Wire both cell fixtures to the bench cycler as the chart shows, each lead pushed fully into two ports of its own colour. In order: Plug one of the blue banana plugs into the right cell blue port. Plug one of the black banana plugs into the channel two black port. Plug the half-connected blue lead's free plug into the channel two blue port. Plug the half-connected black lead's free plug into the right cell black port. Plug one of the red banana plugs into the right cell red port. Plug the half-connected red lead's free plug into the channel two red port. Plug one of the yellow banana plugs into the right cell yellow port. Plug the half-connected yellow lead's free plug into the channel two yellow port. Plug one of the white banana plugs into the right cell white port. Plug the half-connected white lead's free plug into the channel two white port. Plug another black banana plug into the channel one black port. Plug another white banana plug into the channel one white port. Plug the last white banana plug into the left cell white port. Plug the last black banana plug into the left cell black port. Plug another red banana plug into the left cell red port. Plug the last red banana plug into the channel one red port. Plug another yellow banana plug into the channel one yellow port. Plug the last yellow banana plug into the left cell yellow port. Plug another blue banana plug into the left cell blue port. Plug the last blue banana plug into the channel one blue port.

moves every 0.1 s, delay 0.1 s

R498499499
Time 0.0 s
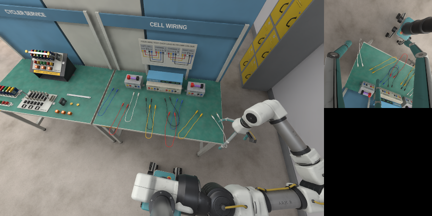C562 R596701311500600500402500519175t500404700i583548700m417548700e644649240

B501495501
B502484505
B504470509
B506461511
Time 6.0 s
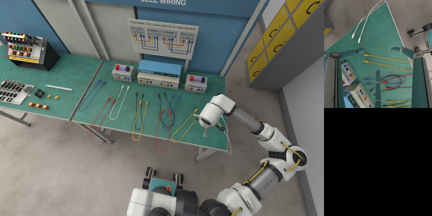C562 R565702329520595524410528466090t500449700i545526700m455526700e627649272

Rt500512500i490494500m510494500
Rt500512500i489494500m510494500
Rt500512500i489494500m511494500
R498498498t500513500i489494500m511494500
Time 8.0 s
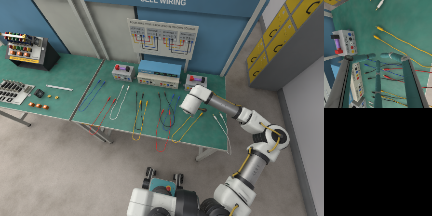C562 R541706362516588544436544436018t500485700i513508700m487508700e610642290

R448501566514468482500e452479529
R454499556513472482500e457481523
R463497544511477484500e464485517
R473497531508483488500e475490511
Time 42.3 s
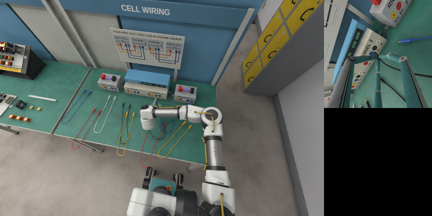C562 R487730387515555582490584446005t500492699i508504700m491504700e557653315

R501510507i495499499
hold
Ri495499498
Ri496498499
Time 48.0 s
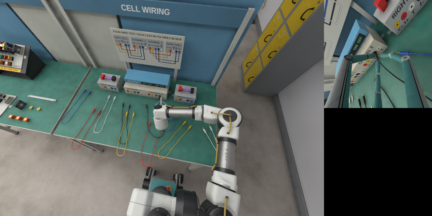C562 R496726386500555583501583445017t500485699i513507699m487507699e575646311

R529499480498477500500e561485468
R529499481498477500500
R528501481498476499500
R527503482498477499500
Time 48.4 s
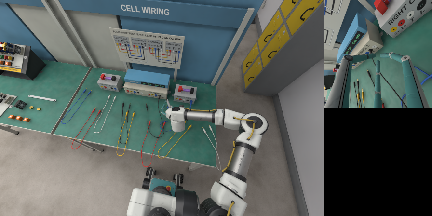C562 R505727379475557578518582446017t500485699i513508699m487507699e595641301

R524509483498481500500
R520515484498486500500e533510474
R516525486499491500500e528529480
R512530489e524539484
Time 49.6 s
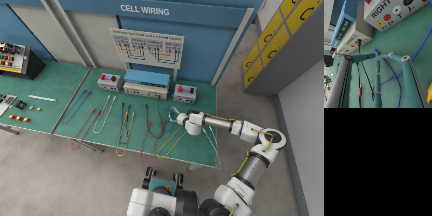C562 R515738371458559569531581450017t500485699i513508699m487507699e614650287

R489511515
R490512514e486508513
R492510511
R495509506
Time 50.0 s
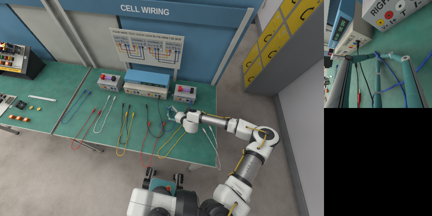C562 R512742376458559569531581450017t500485699i513508699m487507699e611652290

hold
Ri501501501m499501501
Rm499503501
R499501500i501503501
Ri501504501m499504501
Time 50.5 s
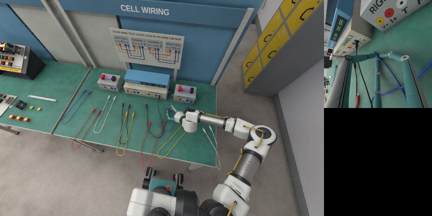C562 R511743378458559569530581450016t500485699i513505699m487505699e609654292

Rt500503500i498502501m502502501
Rt500505500i496500501m504500501
Rt500501500i498501500m501501500
Rt500503499i496500499m504500499
Rt500503499i496500499m504500499
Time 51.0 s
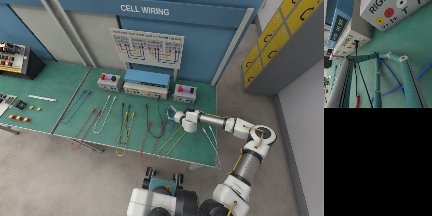C562 R511744378458559569530581450010t500488699i510504699m490504699e609654292

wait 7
R499498499
R499497499
R499495499
R499493500i497499499m503499499
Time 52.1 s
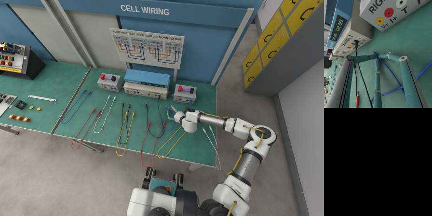C562 R511744377458559569530581450007t500490699i509504699m491504699e609654292

R499489500i497499499m503499499
R499484500
R499481499
R499484499
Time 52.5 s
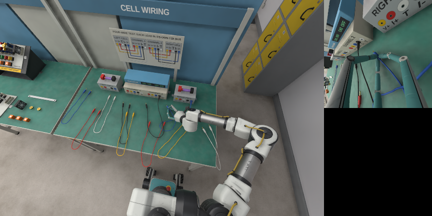C562 R511741377458559569530581450006t500491699i509504699m491504699e610651292

hold
hold
hold
R496487500e497488501
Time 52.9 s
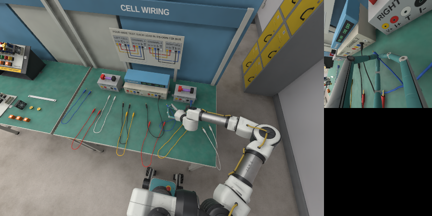C562 R511737377458559569530581450006t500491699i509504699m491504699e610649291

R492477501500502500500e494482503
R483474503501508500500e489490509
R474481504501515500500
R465489506501520500500
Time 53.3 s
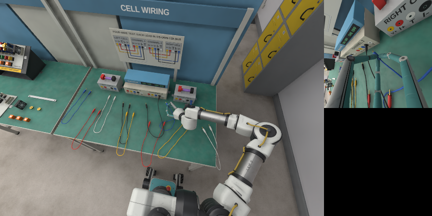C562 R508731378461558571528581449006t500491699i509504699m491504699e608645293

R461493507502523500500e452522535
R458495508502524500500e442521537
R457496508502525500500e434519536
R457496509502525500500e430518532
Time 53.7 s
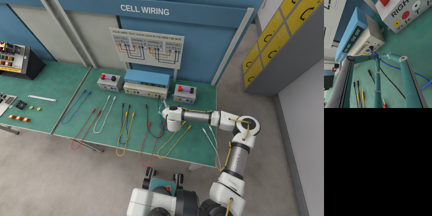C562 R497729381481557580514582444006t500491699i509504699m491504699e594651303

R458497508503524500500e424517528
R459498508503524500500
R462499509503523500500
R471504511501518500500
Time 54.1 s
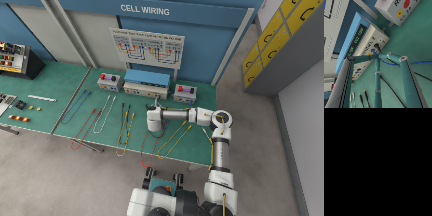C562 R485728385504555583497583445006t500491699i509504699m491504699e569656313

R481509513501511500500
R493515514
R500518514e489506500
R501513510e493501500
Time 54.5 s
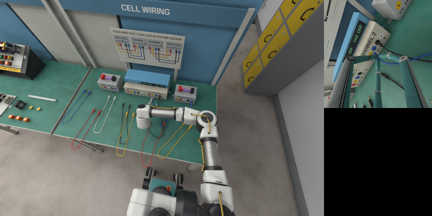C562 R481731388515555582490584446006t500491699i509504699m491504699e554662315

R500506505
R499501501
R500499500500500500500
hold
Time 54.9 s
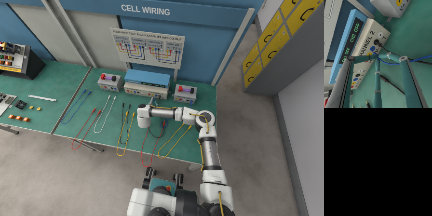C562 R481735391515555582490584446006t500491699i509504699m491504699e552662315

R499499499i497500499
hold
hold
R498499499
hold
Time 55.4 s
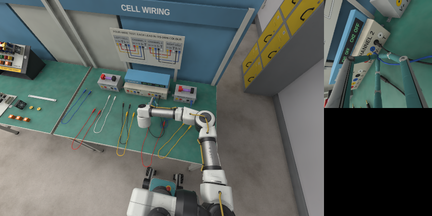C562 R481735391515555582490584446006t500491699i509504699m491504699e552662315

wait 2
R501500500500504500500
R502500501500507500500
R502500503500507500500
R501499504
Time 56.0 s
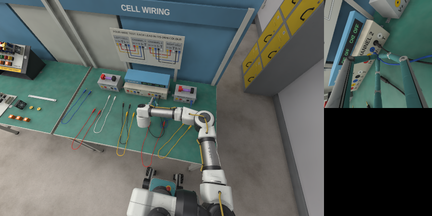C562 R481735392517555582489584447006t500491699i509504699m491504699e550663315

R502499506
R501499507
hold
hold
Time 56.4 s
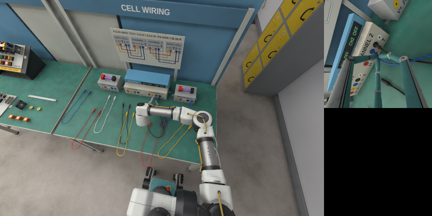C562 R482735393521555581486584447006t500491699i509504699m491504699e549663315

hold
hold
hold
R500499500
hold
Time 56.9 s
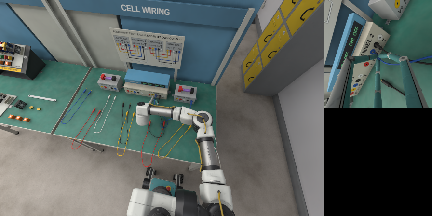C562 R482735394521555581486584447006t500491699i509504699m491504699e549663315

R500498500
R500498500
hold
hold
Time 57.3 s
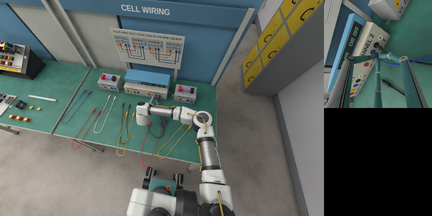C562 R483735394521555581486584447006t500491699i509504699m491504699e549663315

hold
R501499503500498500500t500505498i491496497m508496497
R502498506500496500500t500512496i483491493m517491493
R503497509500494500500t500517493i475487488m524486488
R504497510501495500500t500513494i476487488m523486489
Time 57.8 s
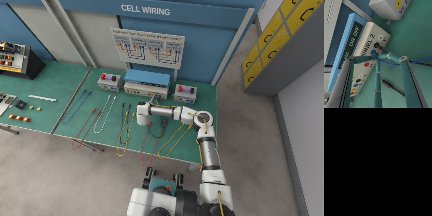C562 R483735395519555581487584447003t500494697i508504699m493505698e550663315

R504498510501496500500t500507497i480490491m518489491
R504498510t500507497m519489491
R504498512t500508497i479489490m520488490
R504498512t500508497i478487489m522487489
